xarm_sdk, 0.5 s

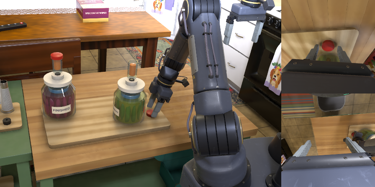R 369 -80 368, 0 0 -100, 0 100 0, 110. L 490 163 40, 5 27 -96, -98 18 0, 59. Base. Camera -437 660 736, 78 -37 -51, -38 -92 9
right.set_servo_cartesian([369.2, -79.6, 367.9, 180.0, -0.1, -180.0])
right.set_gripper_position(850)
left.set_servo_cartesian([490.2, 162.9, 40.4, 179.8, 16.1, -100.1])
left.set_gripper_position(453)
base.move(0.0, 0.0, 0.0)

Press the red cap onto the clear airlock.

right.set_servo_cartesian([368.9, -79.7, 368.0, 180.0, -0.1, -180.0])
left.set_servo_cartesian([489.9, 162.0, 31.9, 180.0, 16.1, -100.1])
left.set_gripper_position(144)
base.move(0.0, -0.1, 0.0)
